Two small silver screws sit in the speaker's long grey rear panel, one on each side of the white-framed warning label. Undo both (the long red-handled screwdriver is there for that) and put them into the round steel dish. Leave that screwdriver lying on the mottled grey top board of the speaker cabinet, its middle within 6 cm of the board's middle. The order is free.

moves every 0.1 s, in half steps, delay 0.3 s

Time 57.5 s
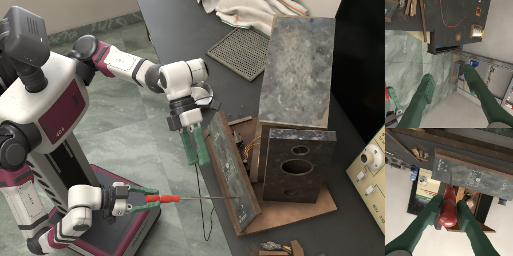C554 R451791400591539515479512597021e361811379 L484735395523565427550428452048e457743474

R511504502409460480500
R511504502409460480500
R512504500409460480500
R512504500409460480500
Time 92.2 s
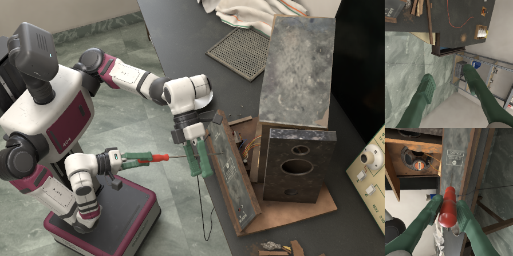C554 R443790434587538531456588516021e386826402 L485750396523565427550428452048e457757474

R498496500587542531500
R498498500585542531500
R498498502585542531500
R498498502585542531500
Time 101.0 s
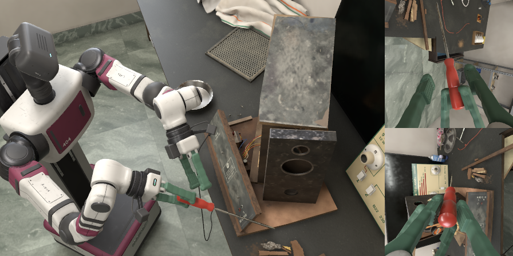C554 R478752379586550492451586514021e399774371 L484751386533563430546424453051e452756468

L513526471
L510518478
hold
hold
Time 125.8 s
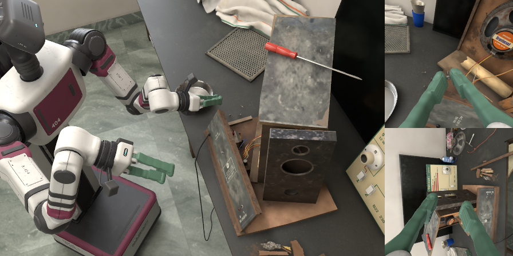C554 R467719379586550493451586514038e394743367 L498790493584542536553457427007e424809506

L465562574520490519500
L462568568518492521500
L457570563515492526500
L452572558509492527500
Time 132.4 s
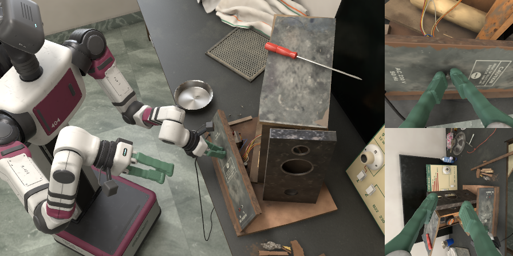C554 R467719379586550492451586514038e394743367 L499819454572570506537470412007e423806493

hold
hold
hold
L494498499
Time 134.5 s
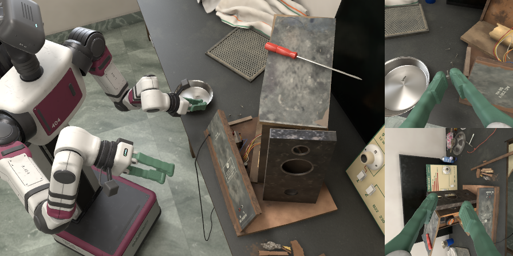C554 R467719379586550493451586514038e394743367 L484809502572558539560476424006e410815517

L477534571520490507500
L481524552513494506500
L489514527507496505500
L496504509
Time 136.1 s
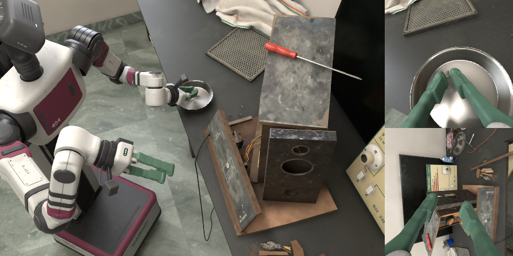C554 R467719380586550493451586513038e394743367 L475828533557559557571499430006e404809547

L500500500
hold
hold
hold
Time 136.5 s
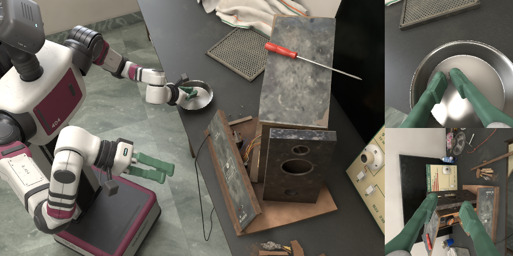C554 R467719379586550492451586514038e394743367 L474830534555563555571499429011e405807550

hold
L500478498505494495500
L501456496512488490500
L501444492516486487500
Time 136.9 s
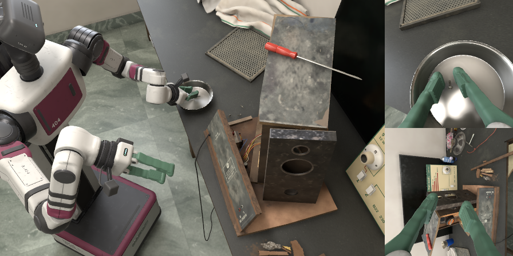C554 R467719379586550492451586514038e394743367 L474830534555563555571499430016e405807551

L499436486518486487540
L498432480516484487540
L498434478516484487540
L498442480514488489540
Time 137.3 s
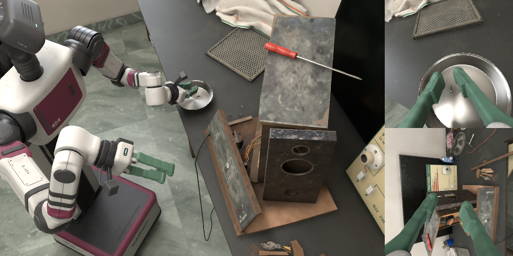C554 R467719379586550492451586514038e394743367 L474821533555554564576499436016e405811543

L499452484513490492540
L501474492507494495540
L500492498504498497532
hold
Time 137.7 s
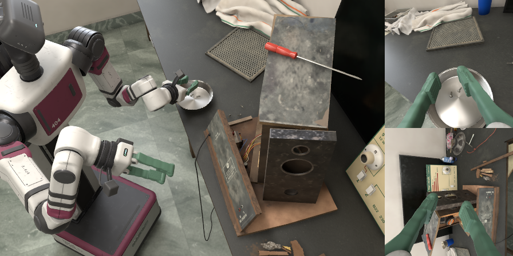C554 R467719379586550492451586514038e394743367 L474807528552543574582499443034e403816522

hold
hold
hold
hold
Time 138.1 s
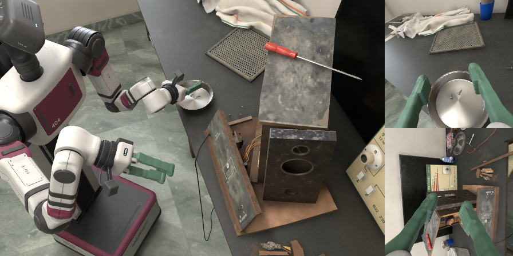C554 R467719379586550492451586513038e394743367 L474805527551540576583499445069e402816516

hold
hold
hold
hold
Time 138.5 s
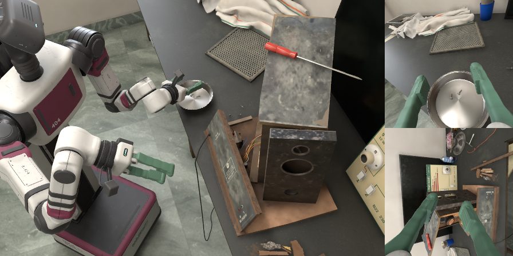C554 R467719379586550492451586514038e394743367 L474805527551540576583499445070e402816516

hold
hold
hold
hold
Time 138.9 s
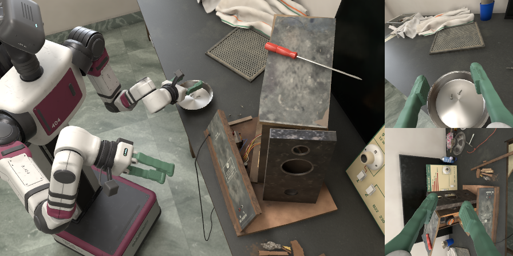C554 R467719379586550492451586514038e394743367 L474805527551540576583499445070e402816516

done
